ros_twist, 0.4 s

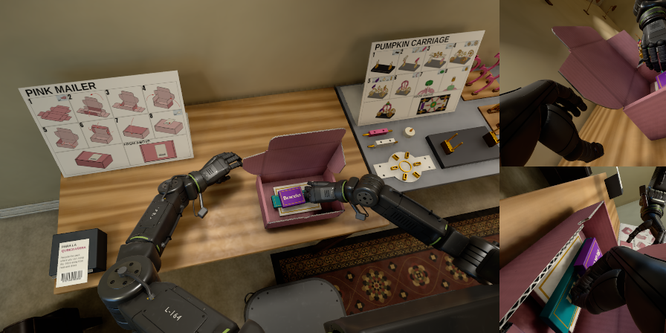R 443 -28 45, 43 0 -90, 2 100 1, 0, tips 10 31 104, 17 37 103, 4 41 105, -10 42 102, -23 43 92. L 539 210 112, 29 -57 -76, -35 68 -64, 48, tips 13 -9 105, 18 -70 105, 4 -70 105, -11 -70 102, -23 -72 92. Base. Camera 176 286 925, 41 -14 -90, -20 -98 6

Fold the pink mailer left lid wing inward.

right_twist: {linear: {x: -0.001, y: 0.001, z: 0.000}, angular: {x: 0.00, y: 0.00, z: 0.00}}
right_gripper: {position: 0.000}
right_thumb: {thumb_x: 0.000, thumb_y: 0.000, thumb_z: 0.000}
right_index: {index_x: 0.000, index_y: 0.000, index_z: 0.000}
right_middle: {middle_x: 0.000, middle_y: 0.000, middle_z: 0.000}
right_ring: {ring_x: 0.000, ring_y: 0.000, ring_z: 0.000}
right_little: {little_x: 0.000, little_y: 0.000, little_z: 0.000}
left_twist: {linear: {x: -0.105, y: -0.016, z: -0.001}, angular: {x: 0.00, y: 0.00, z: 0.00}}
left_gripper: {position: 0.048}
left_thumb: {thumb_x: 0.000, thumb_y: 0.000, thumb_z: 0.000}
left_index: {index_x: 0.000, index_y: 0.000, index_z: 0.000}
left_middle: {middle_x: 0.000, middle_y: 0.000, middle_z: 0.000}
left_ring: {ring_x: 0.000, ring_y: 0.000, ring_z: 0.000}
left_little: {little_x: 0.000, little_y: 0.000, little_z: 0.000}
cmd_vel: {linear: {x: 0.000, y: 0.000}, angular: {z: 0.000}}
